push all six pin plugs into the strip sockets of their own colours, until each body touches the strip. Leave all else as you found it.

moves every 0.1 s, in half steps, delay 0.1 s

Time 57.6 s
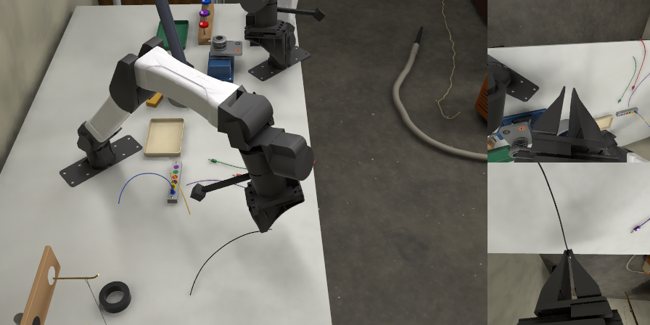C546 R506699406531595491494511599006 L520698535498597477479477405013

R510450571503514499500
R504456575502514501500
R503462577502514501500
R500464578502514501500
R499470577502516501500
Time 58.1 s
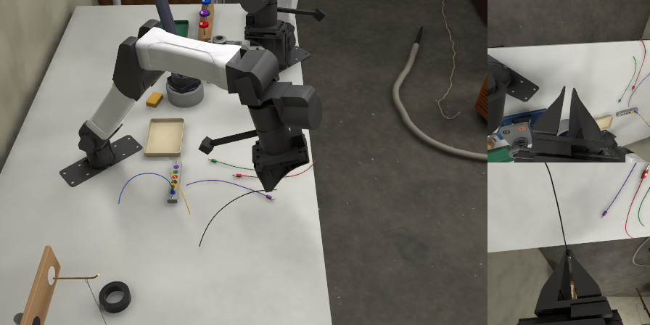C546 R508690424529595491505508600006 L520698535498597477479477405013

R495476580504516502500
R494480582504516502500
R494484582503514499500
R495486580501514498500
R494490582501514498500
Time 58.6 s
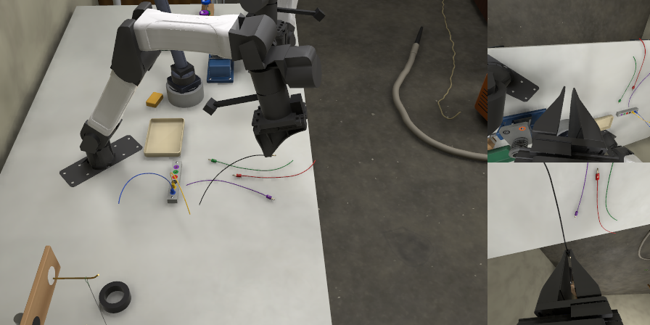C546 R508686442528596490517506598006 L520698535498597477479477405013

R494492582503516499500
R492496582503516499500
R491500580503516499500
R489502579503514499500
R490504577503514499500
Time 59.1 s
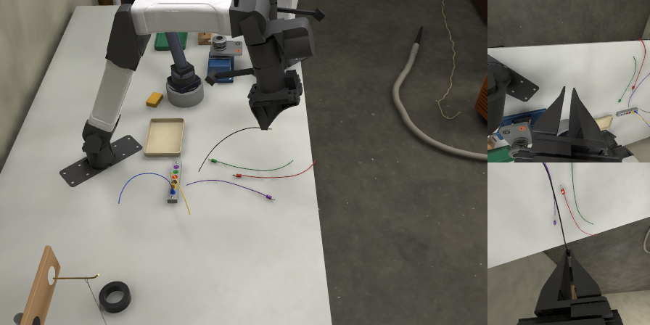C546 R506685461526596489528503596006 L520698535498597477479477405013

R491510575503514499500
R494516573503516499500
R494520568503516499500
R496522564500514500500
R496528560500514500500
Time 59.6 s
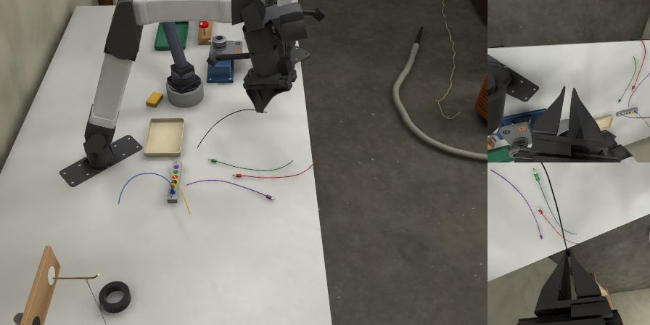C546 R505689479525596489540501592006 L520698535498597477479477405013

R497536558502514501500
R499546553502516501500
R502550547502516501500
R505556540502514501500
R507564532501514503500
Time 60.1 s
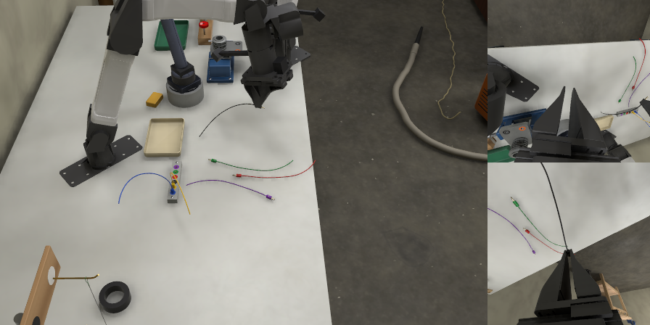C546 R505698491523596487550499586006 L520698535498597477479477405013

R508574524501514503500
R510580516502514501500
R513584506502514501500
R514582498502512501500
R513572495
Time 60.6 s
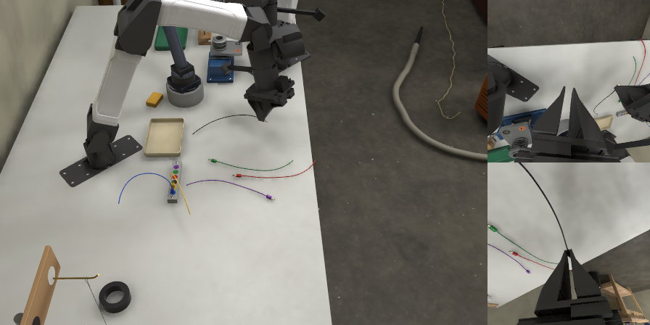C546 R507715496521597487560498580006 L520698535498597477479477405013

R509556491
R504538491
R501524494
R499516497
R498516499
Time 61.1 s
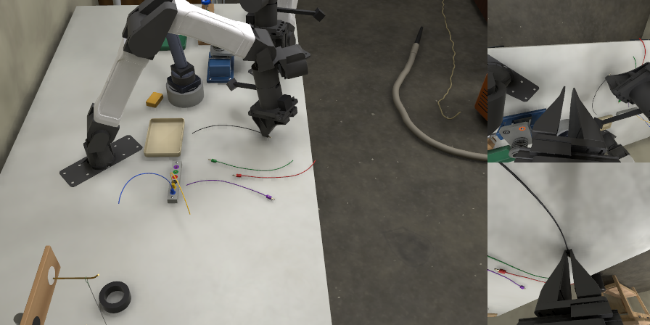C546 R509724495521597487561498579006 L520698535498597477479477405013

hold
hold
R499516497499500502527 L501500503501500498507
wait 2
L502500501
R508500506 L500494496500500496500
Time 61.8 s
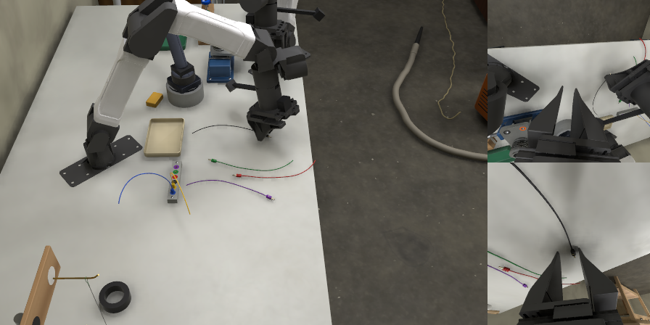C546 R508724494519597485561500579033 L520698535498597477479477405020

R508472502502496496500 L497486488499504488500
R506444496500492496500 L492482470498510481500
R500426487499488497500 L486490451497516474500
R491420473496486498500 L479504432497518470500
R484424459496486500500 L474518416496520467500
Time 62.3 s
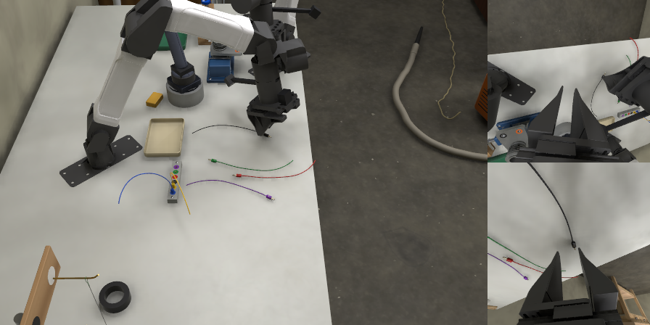C546 R508715491520597485557501582033 L518696529509596475469479407020

R475434446495486502500 L468532405497520465500
R465446434493486505500 L466540399497518465500
R459452427493486505500 L465544401497518465500
R456454421496486505500 L468550405497518465500
R454456416496486505500 L475558422498518468500
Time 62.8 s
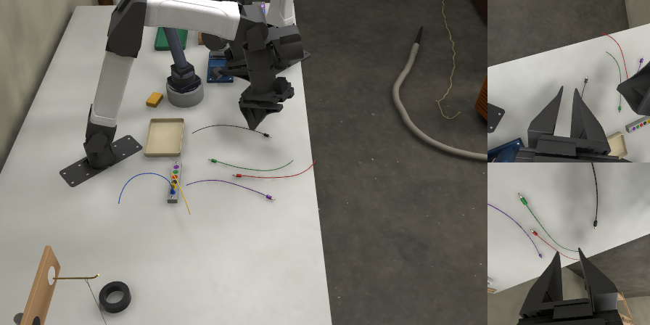C546 R501702477519597482547507588033 L511705507531590470451488413020

R452458410494486504500 L486568442500516471500
R449462407494486504500 L491566463502512477500
R447466402494486504500 L496556480501508485500
R446468399494486504500 L499538493
R445468398494486504500 L501520498
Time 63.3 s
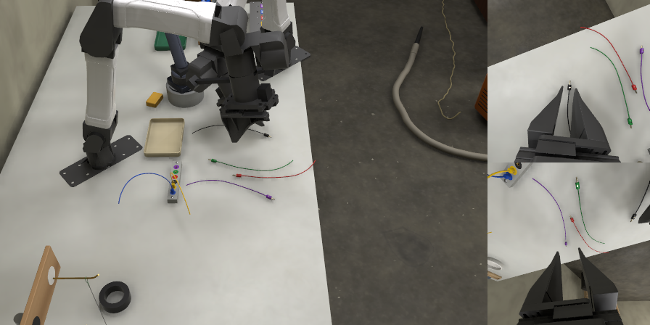C546 R490693455518596479537513592033 L508718496544583466442497419020

R442468399494486504500
R446466399492486503500 L497504501
R449468398492484503500
R449470398492484503500
R449476398494486504500
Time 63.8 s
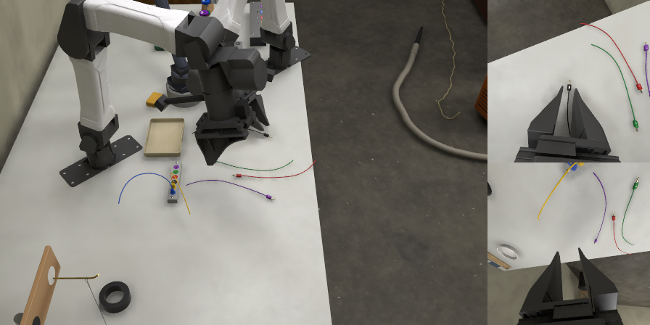C546 R479687433518595476526519595033 L508720496544583466442497419020

R449480398494486504500
R451482399494486504500
R452484402496486505500
R456486408496486505500
R457488413494486504500
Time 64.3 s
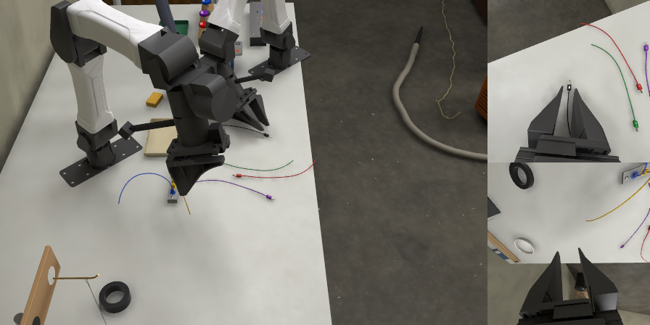C546 R468682409518594472515525596033 L508720496544583466442497419020

R458488420494486504500
R464488427494486504500
R469488434494486504500
R473488441492486503500
R479492452492486503500
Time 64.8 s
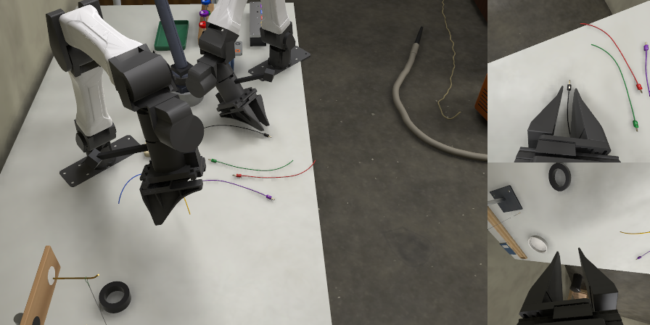C546 R458679390519593469502531595033 L508720496544583466442497419020

R483496465494488504500
R491498478496492503500
hold
R501500494498498499500
hold
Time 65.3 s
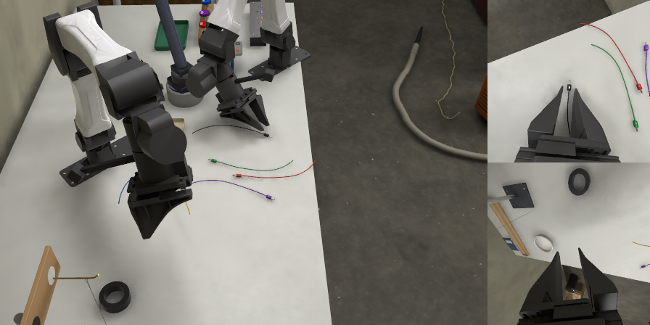C546 R455678384518592467495535594033 L508720496544583466442497419020

hold
hold
L504510495501494498500
L506516492500488500500
L503518490499486502500
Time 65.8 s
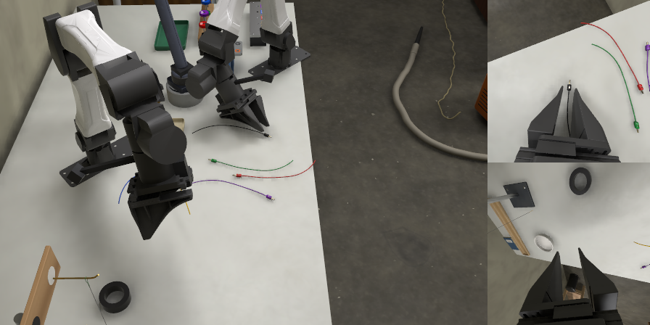C546 R455678383519592466495535593033 L509722495545583468445498417020

L500516491499490502500
L502516496
L504516502
L505514503502498501500
L504512502503498499500
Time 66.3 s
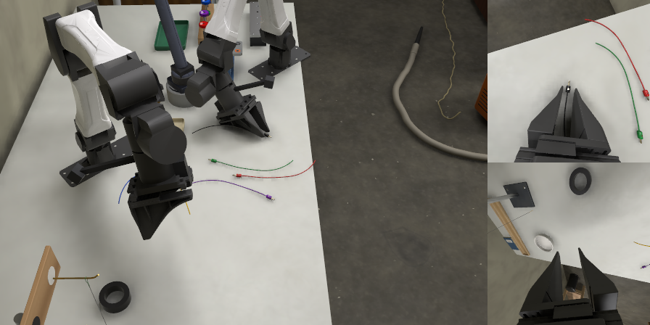C546 R455678383519592466495535593033 L509724494546583469448497415020

hold
R499500497
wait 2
L501508503502498501489
hold
L504510502
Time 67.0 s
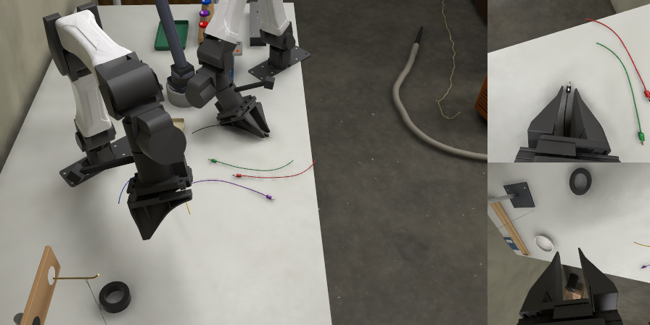C546 R455678383519592466495535593033 L509725494546583469448497414009

hold
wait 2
L501508503503500499491
hold
L504510502
hold
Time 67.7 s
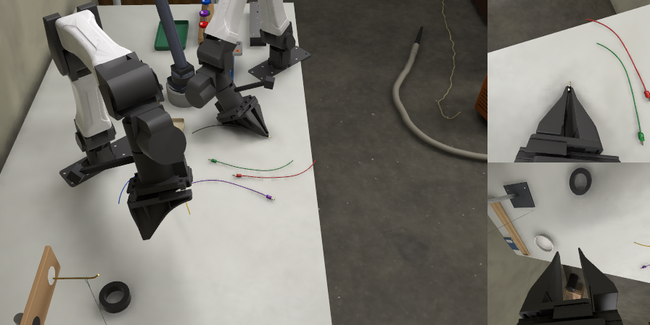C546 R455678383519592466495535593033 L509725494546583469448497414006

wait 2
L498486499503498508500
L495466496505498518500
L488450488507496528500
L480448482510494536500
L475456474511492536500
L472466471513492537500
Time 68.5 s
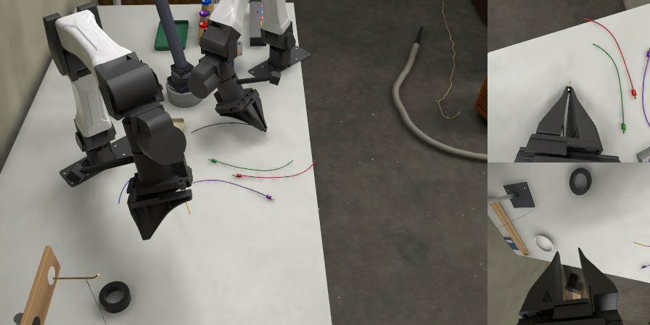C546 R455678383519592466495535593033 L507717492531592476452493412006

L467470467513492537500
L465474461515492538500
L462478459516492536500
L458480458514492536500
L456482457513492537500
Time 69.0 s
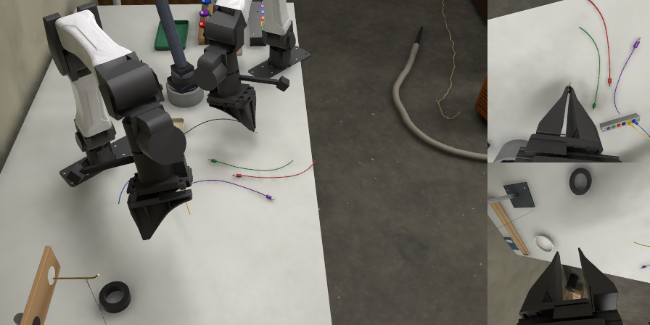C546 R455678383519592466495535593033 L498710484503599488461490408006

L455484454513490537500
L454488452513490537500
L449490449513490537500
L449492449513490537500
L447494448515490538500
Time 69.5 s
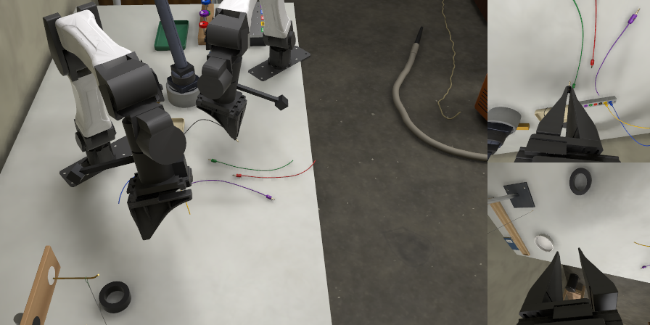C546 R455678383519592466495535593033 L487707472473596497471489405006

L448498451516490536500
L449500453516492536500
L449504458514492536500
L448506460513490537500
L448510460513490537500
